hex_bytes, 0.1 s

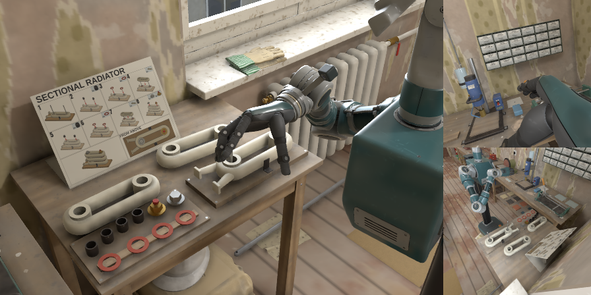R 54 514 664, -14 49 -86, -92 -38 -6, 96, tips 15 -12 123, 21 106 124, 4 106 125, -13 107 122, -28 104 102. Base. Camera 941, -1 59 81, 100 1 0

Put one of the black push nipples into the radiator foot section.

8037FB7FC8008008000008008008008008008008008008008008008008008008008739497AD
